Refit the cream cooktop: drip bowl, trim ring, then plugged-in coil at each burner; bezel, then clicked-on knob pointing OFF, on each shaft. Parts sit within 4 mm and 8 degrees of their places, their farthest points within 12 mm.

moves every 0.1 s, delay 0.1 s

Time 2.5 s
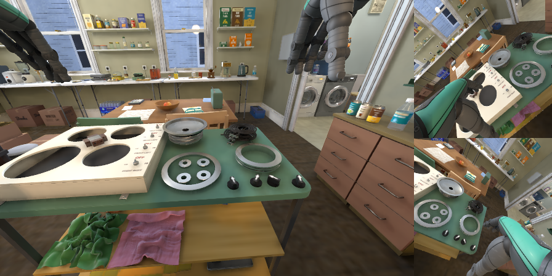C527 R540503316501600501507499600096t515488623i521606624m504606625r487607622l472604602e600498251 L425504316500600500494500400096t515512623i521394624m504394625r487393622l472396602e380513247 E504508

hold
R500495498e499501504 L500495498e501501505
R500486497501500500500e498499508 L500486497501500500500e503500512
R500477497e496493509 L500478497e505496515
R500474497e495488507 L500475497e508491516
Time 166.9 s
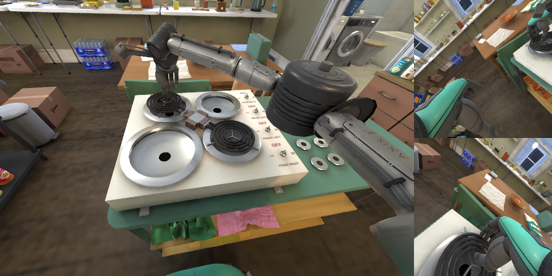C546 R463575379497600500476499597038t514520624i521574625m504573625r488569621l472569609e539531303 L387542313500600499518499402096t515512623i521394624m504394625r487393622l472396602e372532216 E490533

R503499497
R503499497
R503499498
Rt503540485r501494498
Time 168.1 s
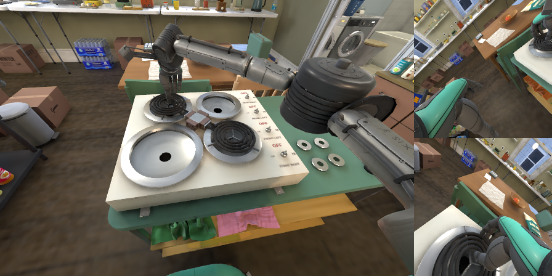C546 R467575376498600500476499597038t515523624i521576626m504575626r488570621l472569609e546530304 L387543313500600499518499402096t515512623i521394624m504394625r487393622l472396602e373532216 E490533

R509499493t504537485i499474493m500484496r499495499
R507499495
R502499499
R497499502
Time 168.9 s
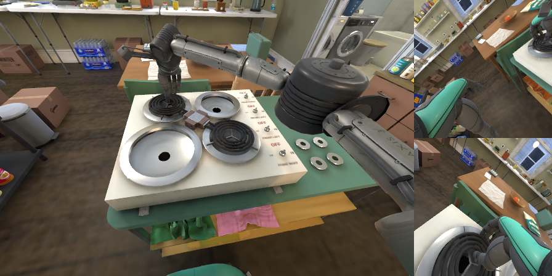C546 R465575377499600500476500597038t516521624i520575625m504574626r487569621l472569609e542530304 L387542313500600500518500402096t515512623i521394624m504394625r487393622l472396602e372532216 E490533

R498498501
hold
R497499501t503530491i499484497m501492498
Rt501511498i500495499m500497499r500499500
Rt501500500i500501500m500501500r500501500l500501500
Rt500499500i500502500m500502500r500502500l500502500
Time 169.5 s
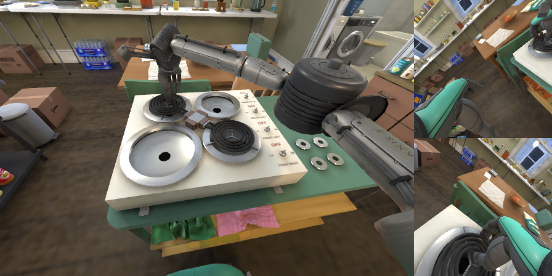C546 R466575377499600500477500597040t516520625i521574625m504574626r487568621l472569609e542531304 L387542313500600500518500402096t515512623i521394624m504394625r487393622l472396602e372532216 E490533

Ri500503500m500503500r500503500l500503500
Rt501500499i500503500m500503500r500503500l500503500
R500499500t501496499i500506500m500505500r500507500l500507500
Rt500495499r500508500l500509500
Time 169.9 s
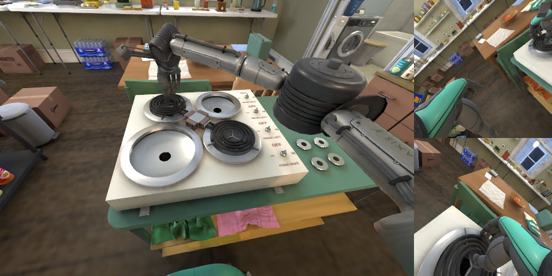C546 R465575377499600500477500597046t516517624i521578625m503577626r487572621l472572609e542530304 L387542313500600499518500402096t515512623i521394624m504394625r487393622l472396602e372532216 E490533

Ri500502500m500501499l500508500
Rt500497500i500498500
R500498499t500498501r501501500
R500493499t500499501
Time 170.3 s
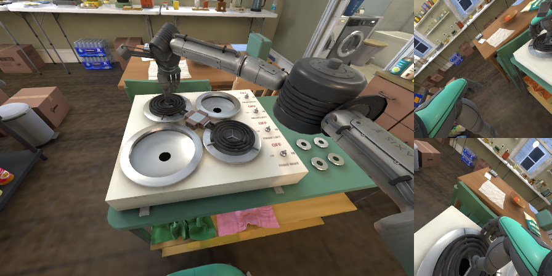C546 R465575377499600500477500597051t515513624i521580625m504579625r487579621l472581609e542530304 L387542313500600499518499402096t515512623i521394624m504394625r487393622l472396602e372532216 E490533

R501487501
R508483507501499500500t500501500
R515483515501497499500t500502500
R522488521500497498500
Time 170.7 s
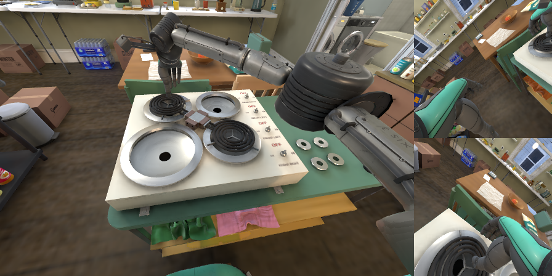C546 R467569379499600501475499597051t515513624i521579625m504579625r488579621l472581609e542529304 L387542313500600500518500402096t515512623i521394624m504394625r487393622l472396602e372532216 E490533

R523494523500496498500
R520498520501497498500
R513500513501498499500
R507500506
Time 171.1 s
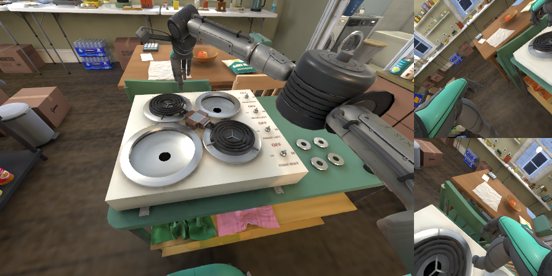C546 R476567388502600501471500596050t515514624i521579625m504579625r488579621l472581609e542528304 L387542313500600499518499402096t515512623i521394624m504394625r487393622l472396602e372532216 E490533

R502500502
hold
hold
hold
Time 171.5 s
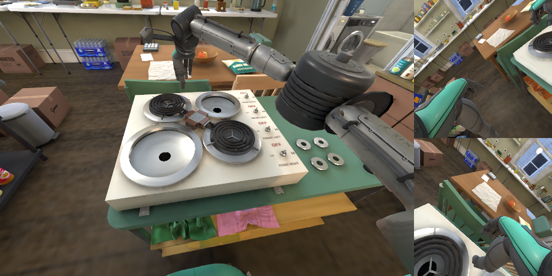C546 R477567389502600501470500595050t515514624i521579625m504579625r488579621l472581609e542528304 L387542313500600499518500402096t515512623i521394624m504394625r487393622l472396602e372532216 E490533

B500497500
B500491500
B500484500
B500477500
B500470500
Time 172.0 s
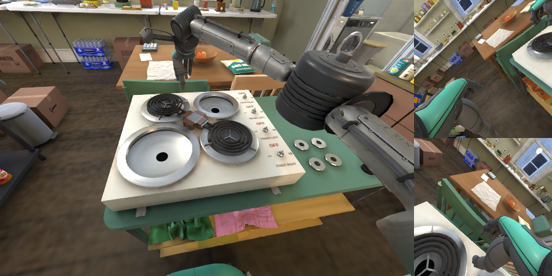C546 R477567389502600501470500595050t515514624i521579625m504579625r488579621l472581609e543528304 L387543313500600500518500402096t515512623i521394624m504394625r487393622l472396602e373532216 E490533

B500465500
B500459500
B500454500
B500449500
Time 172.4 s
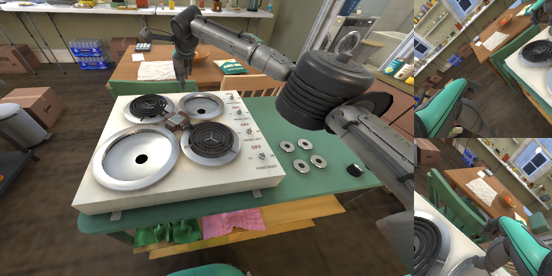C546 R477567389502600501470500596050t515514624i521579625m504579625r488579621l472581609e543528304 L387542313500600500518500402096t515512623i521394624m504394625r487393622l472396602e373532216 E490533

B500445500
B500440500
B500437500
B500434500
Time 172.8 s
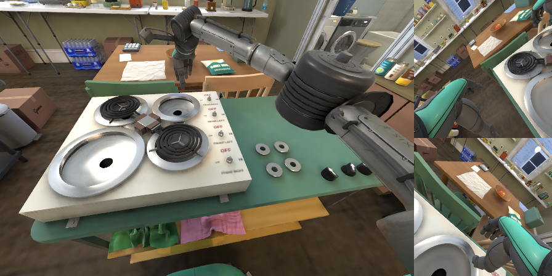C546 R477567389502600501470500596050t515514624i521579625m504579625r488579621l472581609e543528304 L387542313500600500518500402096t515512623i521394624m504394625r487393622l472396602e372532216 E490533

B500431500
B500429500
B500428499
B500428499
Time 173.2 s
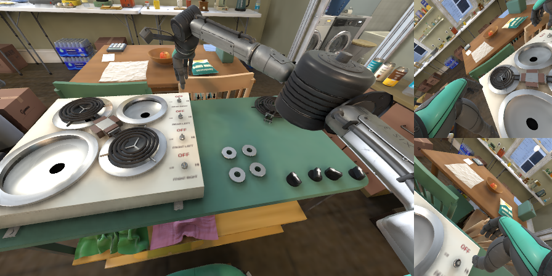C546 R477567389502600501470500596050t515514624i521579625m504579625r488579621l472581609e543528304 L387542313500600499518500402096t515512623i521394624m504394625r487393622l472396602e372532216 E490533

B500428500
B500428500
B500429500
B500431500
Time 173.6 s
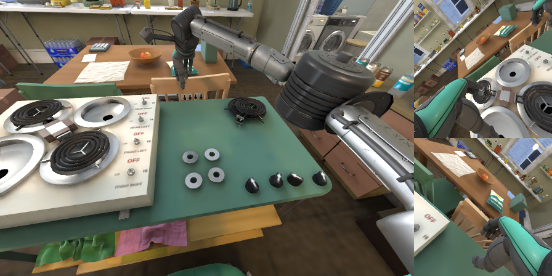C546 R477567389502600501470500596050t515514624i521579625m504579625r488579621l472581609e542528304 L387542313500600499518499402096t515512623i521394624m504394625r487393622l472396602e372532216 E490533

B500434500
B500437500
B500441500
B500444500
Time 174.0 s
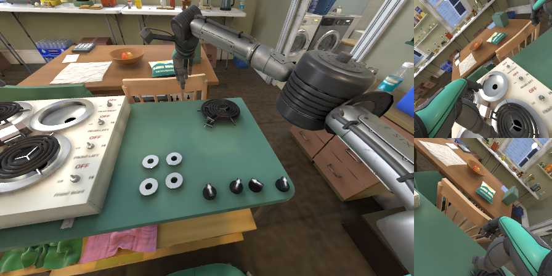C546 R477567389502600501470500596050t515514624i521579625m504579625r488579621l472581609e542528304 L387542313500600499518500402096t515512623i521394624m504394625r487393622l472396602e372532216 E490533

B500449500
B500454500
B500460500
B500465500
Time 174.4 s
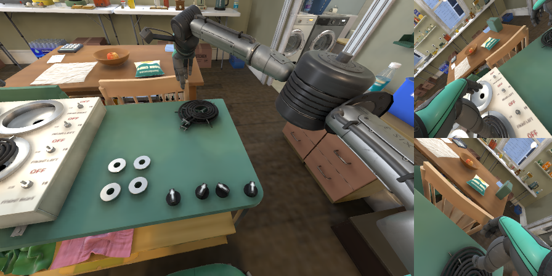C546 R477567389502600501470500596050t515514624i521579625m504579625r488579621l472581609e542528304 L387542313500600499518500402096t515512623i521394624m504394625r487393622l472396602e371532216 E490533

B500471500
B500477500
B500484500
B500491500
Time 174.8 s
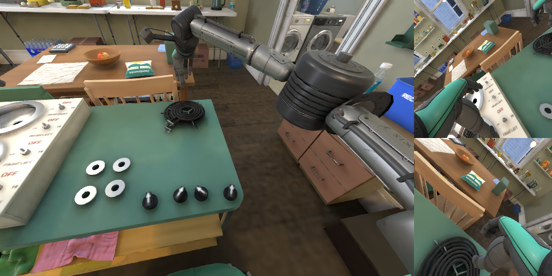C546 R477567389502600501470500596050t515514624i521579625m504579625r488579621l472581609e542528304 L387542313500600499518500402096t515512623i521394624m504394625r487393622l472396602e372532216 E490533

hold
hold
hold
hold
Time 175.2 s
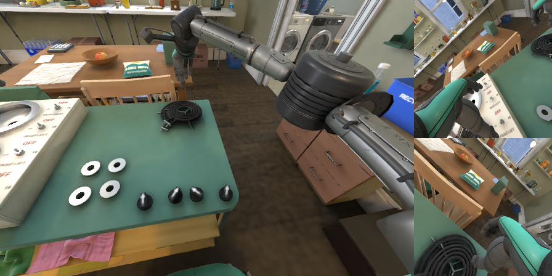C546 R477567389502600501470500596050t515514624i521579625m504579625r488579621l472581609e542528304 L387542313500600499518500402096t515512623i521394624m504394625r487393622l472396602e372532216 E490533

hold
R502507498500502500500
R502516496500505500500
R503526494500507500500
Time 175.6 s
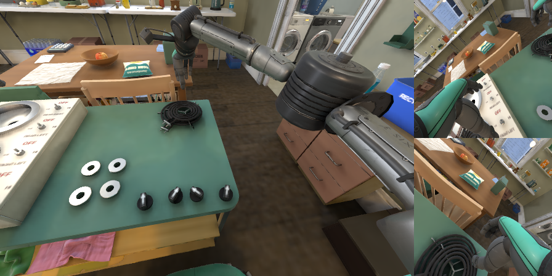C546 R477568389502600501472500596050t515514624i521579625m504579625r488579621l472581609e543529304 L387542313500600500518500402096t515512623i521394624m504394625r487393622l472396602e372532216 E490533

R504531493500508500500
R505531494500508500500
R504527495500506500500
R502522497500504500500
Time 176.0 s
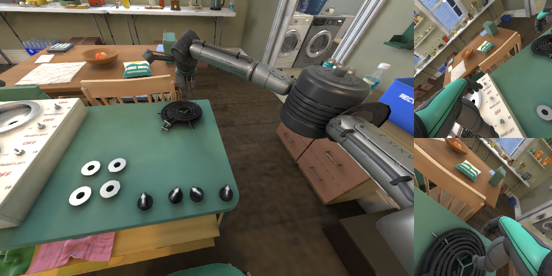C546 R479581386502600501483499598050t515514624i521579625m504579625r488579621l472581609e547534305 L387542313500600499518499402096t515512623i521394624m504394625r487393622l472396602e372532216 E490533

R500516499
R500512499
R500510499
hold
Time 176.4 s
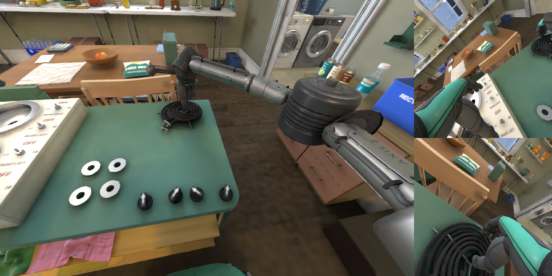C546 R479589385502600501486499599050t515514624i521579625m504579625r488579621l472581609e547538305 L387542313500600499518500402096t515512623i521394624m504394625r487393622l472396602e372532216 E490533

hold
R501504500
Rt501500500
R501502501
R501495501e501494501
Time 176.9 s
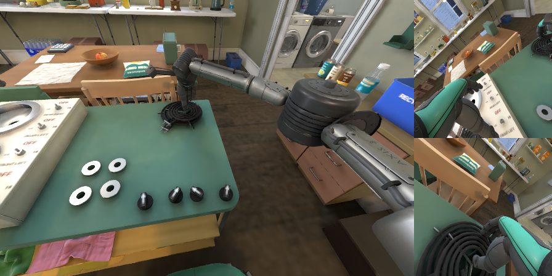C546 R479589385502600501486500599049t515515624i521579625m504579625r488579621l472581609e547538305 L387542313500600500518500402096t515512623i521394624m504394625r487393622l472396602e372532216 E490533

R501486500
R500479500
R500480499
R500488499
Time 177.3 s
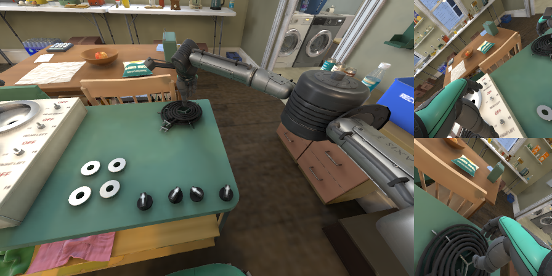C546 R479583385502600501486499599049t515515624i521579625m504579625r488579621l472581609e547535305 L387542313500600499518499402096t515512623i521394624m504394625r487393622l472396602e372532216 E490533

R500496500
hold
hold
R499507500
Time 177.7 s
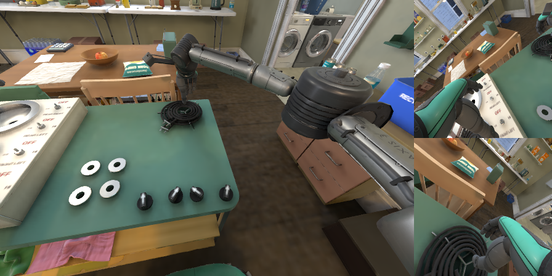C546 R479581385502600501486499599049t515515624i521579625m504579625r488579621l472581609e547534305 L387542313500600499518499402096t515512623i521394624m504394625r487393622l472396602e372532216 E490533

R499514500500499500500
R499517499
R500514500
R500512500
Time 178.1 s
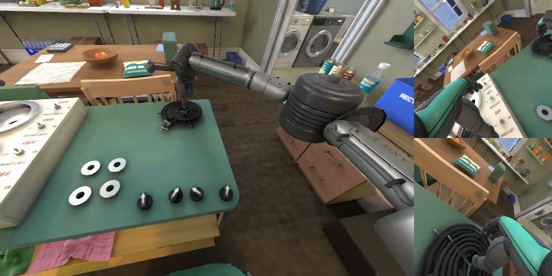C546 R479587385502600501485500599049t515515624i521579625m504579625r488579621l472581609e547536305 L387542313500600499518499402096t515512623i521394624m504394625r487393622l472396602e372532216 E490533

R500509500
R500505500
hold
hold
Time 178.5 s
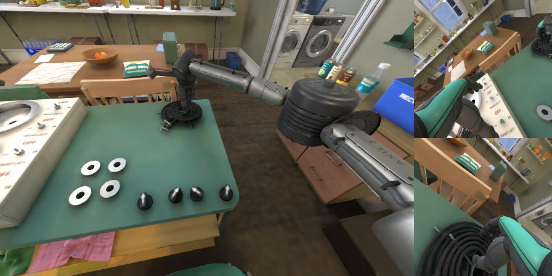C546 R479590385502600501485499599049t515515624i521579625m504579625r488579621l472581609e546538305 L387542313500600499518500402096t515512623i521394624m504394625r487393622l472396602e372532216 E490533

hold
Rt500505500i500495500m500495500r500495500l500496500
hold
Ri500495500l500496500
Rt500499500i500499500m500495500r500495500l500496500
Rt500501500m501500500r500495500l500494500
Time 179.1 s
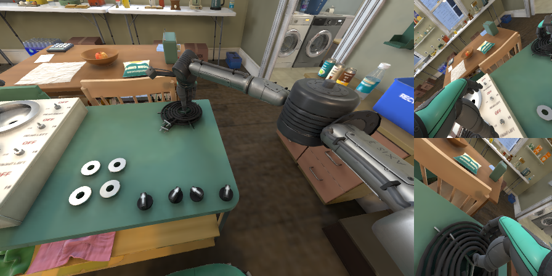C546 R479590385502600501485499599042t515518624i521575626m504575625r488575621l472578609e546538305 L387542313500600499518500402096t515512623i521394624m504394625r487393622l472396602e372532216 E490533

Rt501516497i500492498m501497499
Rt502532491i500484496m501494498
Rt504541485i499479494m500490497r500495499
R500496500t503539486r500494499
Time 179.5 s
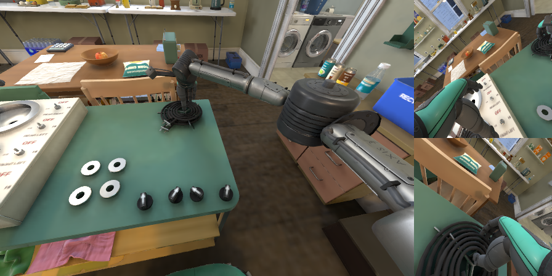C546 R479590385502600501485499599039t516520624i521574625m504574625r488571622l472572609e546538305 L387542313500600499518499402096t515512623i521394624m504394625r487393622l472396602e372532216 E490533

R500490500t503539486i499477494m500488497l500498500
R498481499r501494498
R493474497499499500500r501494498
R485468494499498500500e488483499
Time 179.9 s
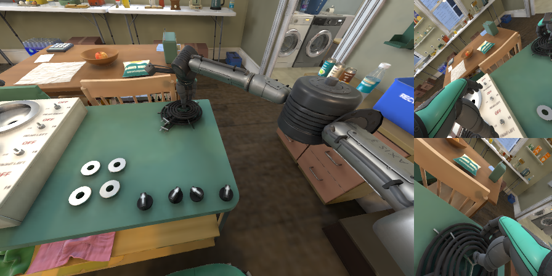C546 R479587385502600501485499599038t516521624i520574625m504573625r487570622l472570609e547537304 L387542313500600499518499402096t515512623i521394624m504394625r487393622l472396602e372532216 E490533

R476465492499497500500e480481497
R472466491499496500500e475483495
R474472491498496500500
R479478492499497499500
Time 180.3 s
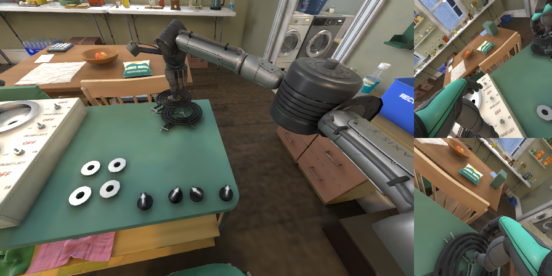C546 R469573382502600500481501598038t517520624i520574625m504573625r487570621l472570609e539530303 L387542313500600499518499402096t515512623i521394624m504394625r487393622l472396602e372532216 E490533

R485485494499497500500
R491490497
Rt501539485
hold
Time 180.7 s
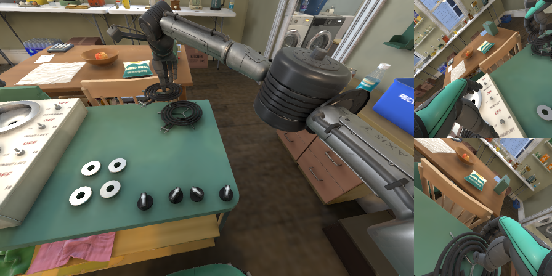C546 R462566380502600498477502597038t517520624i520574625m504573625r487570621l472570609e531527301 L387542313500600499518499402096t515512623i521394624m504394625r487393622l472396602e372532216 E490533

hold
hold
hold
B500504500
B500510500
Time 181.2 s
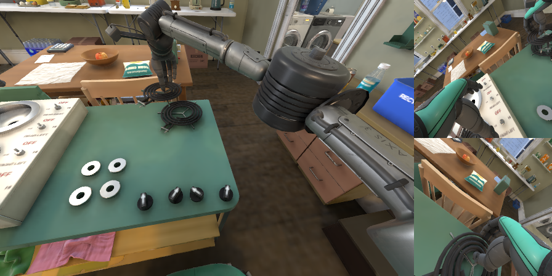C546 R462566380502600498477502597038t517520624i520574625m504573625r487570621l472570609e531527301 L387542313500600499518499402096t515512623i521394624m504394625r487393622l472396602e372532216 E490533

B500517500
R497499498500500499500 B500524500
Rt500539485r501495499 B500530500
B500536500
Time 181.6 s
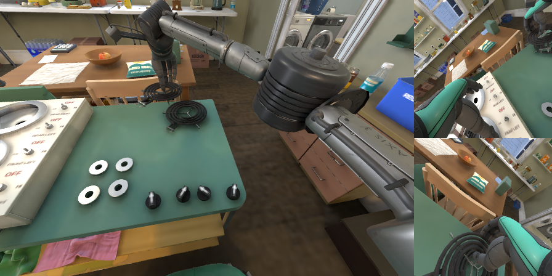C546 R462566380502600498477502597038t517520624i520574625m504573625r487570621l472570609e531527301 L387542313500600499518499402096t515512623i521394624m504394625r487393622l472396602e372532216 E490533

B500541500
B500546500
B500550500
B500554500
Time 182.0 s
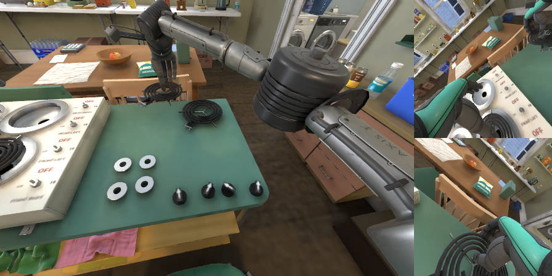C546 R462566380502600498477502597038t515520624i520574625m504573625r488571621l472570609e531527301 L387542313500600499518499402096t515512623i521394624m504394625r487393622l472396602e372532216 E490533

B500558500
B500560500
B500561500
R500499500 B500561500
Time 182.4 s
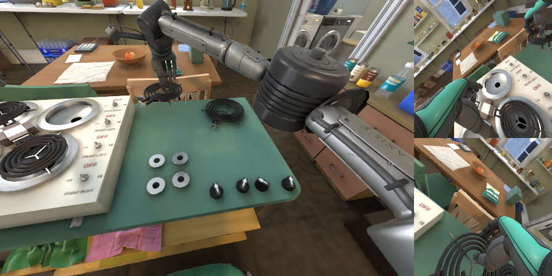C546 R462566380502600498477502597038t515520624i520574625m504573625r488571621l472570609e531527301 L387542313500600499518499402096t515512623i521394624m504394625r487393622l472396602e372532216 E490533

B499561500
B499561500
B500559500
B500556500
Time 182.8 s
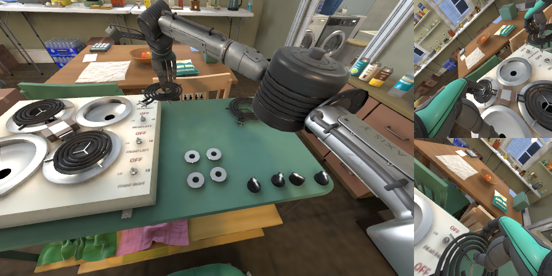C546 R462566380502600498477502597038t515520624i520574625m504573625r488571621l472570609e531527301 L387542313500600499518499402096t515512623i521394624m504394625r487393622l472396602e372532216 E490533

B500553500
B500550500
B500545500
B500539500
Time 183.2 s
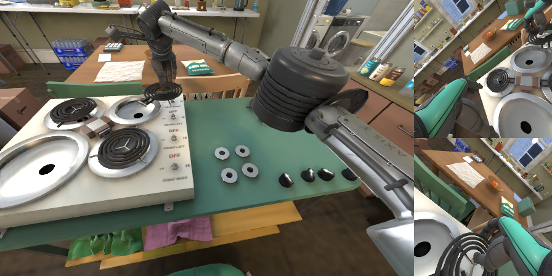C546 R462566380503600498477502597038t515520624i520574625m504573625r488571621l472570609e531527301 L387542313500600499518499402096t515512623i521394624m504394625r487393622l472396602e372532216 E490533

B500534500
B500528500
B500521500
B500514501
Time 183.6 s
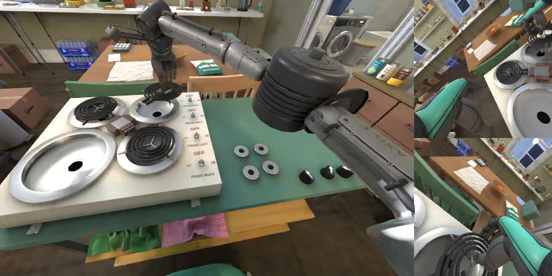C546 R462566380503600498477502597038t515520624i520574625m504573625r488571621l472570609e530527301 L387542313500600499518499402096t515512623i521394624m504394625r487393622l472396602e371532216 E490533

B500508500
hold
hold
hold
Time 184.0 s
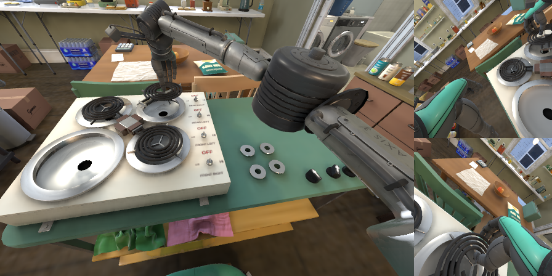C546 R462566380503600498477502597038t515520624i520574625m504573625r488571621l472570609e531527301 L387542313500600500518500402096t515512623i521394624m504394625r487393622l472396602e372532216 E490533

hold
hold
R497506498501499500500
R496512497
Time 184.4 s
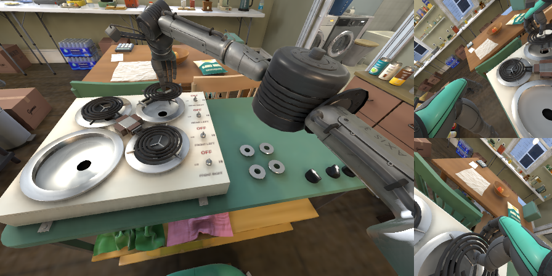C546 R462566380502600498477502597038t515520624i520574625m504573625r488571621l472570609e531527301 L387542313500600499518499402096t515512623i521394624m504394625r487393622l472396602e372532216 E490533

R496514498501499500500
R497513498501499500500
R498512498
R499509498
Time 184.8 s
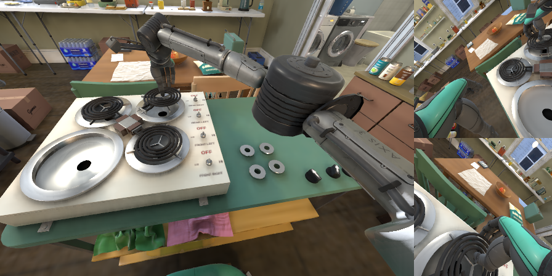C546 R460572379502600500475500597038t515520624i520574625m504573625r488571621l472570609e532530302 L387542313500600499518499402096t515512623i521394624m504394625r487393622l472396602e372532216 E490533

R499504499
hold
hold
hold
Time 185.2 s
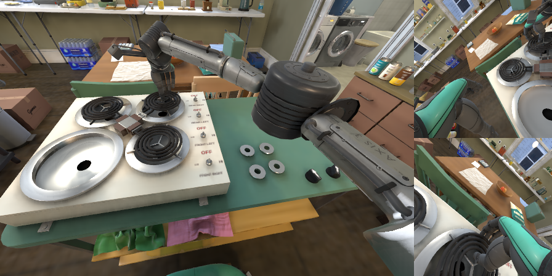C546 R460575379502600500475500597038t515520624i520574625m504573625r488571621l472570609e532531302 L387542313500600499518499402096t515512623i521394624m504394625r487393622l472396602e372532216 E490533

R502500499501501500500
R504500499501503500500
hold
hold
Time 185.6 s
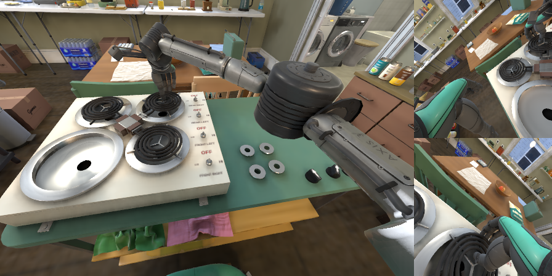C546 R461575379502600502478499597038t515520624i520574625m504573625r488571621l472570609e533531302 L387542313500600499518499402096t515512623i521394624m504394625r487393622l472396602e372532216 E490533

R500499499500500500500
R500499498
R499499497
R499499497
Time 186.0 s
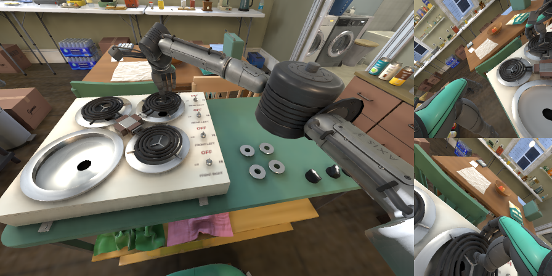C546 R461575379502600502478499598038t515520624i520574625m504573625r488571622l472570609e534531302 L387542313500600499518499402096t515512623i521394624m504394625r487393622l472396602e372532216 E490533

R498499496
R498499496
hold
hold
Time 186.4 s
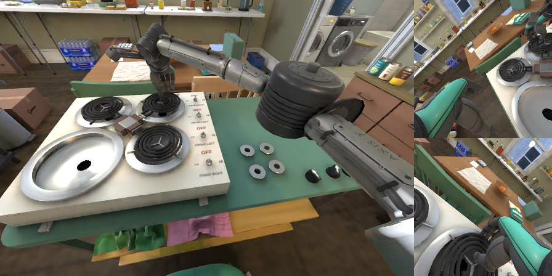C546 R460575377502600502478499597038t515520624i520574625m504573625r488571622l472570609e534531302 L387542313500600499518499402096t515512623i521394624m504394625r487393622l472396602e372532216 E490533

hold
R497499496
R495499493
R494499491499499500500
R494499491i500478495m500488496r501493498
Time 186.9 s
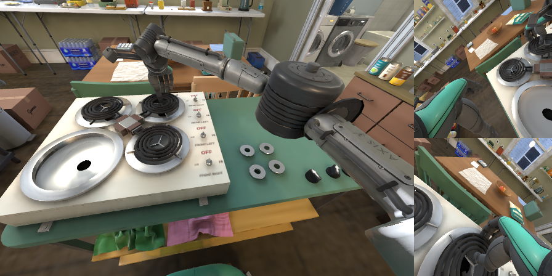C546 R459575376502600502478499597038t514521624i520574625m504574625r488571622l472570609e534531302 L387542313500600499518499402096t515512623i521394624m504394625r487393622l472396602e372532216 E490533

R492499490499499500500
R491498488499498500500
R492498488t503536486i500475493m500485495
hold
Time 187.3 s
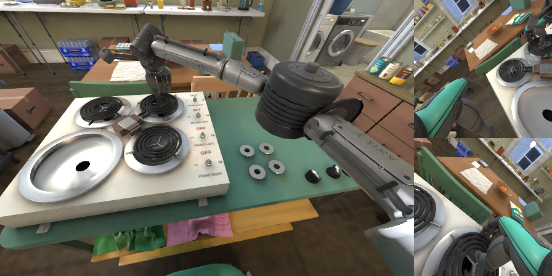C546 R457575374502600502477499597038t513524624i521577626m503576626r487574622l472570609e533531301 L387542313500600499518499402096t515512623i521394624m504394625r487393622l472396602e372532215 E490533

R496498495t506536486i500475493m501486496r501494499
R499498499
R501498501
R501498503
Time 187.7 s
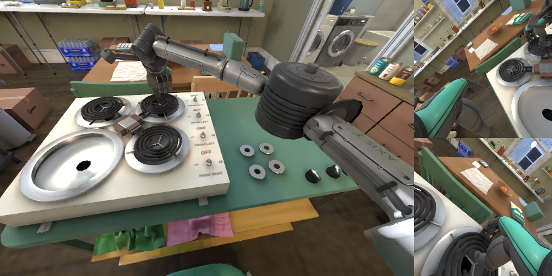C546 R458576375502600501476500597038t515523624i521576626m503576625r487574622l472570609e533532302 L387542313500600499518499402096t515512623i521394624m504394625r487393622l472396602e372532216 E490533

hold
R500498501
R500498501t503539485i499478494m501489497r500495499
hold
Rt501530490i499483496m500492498r500497499
Rt500510498i500494499m500497499r500499500
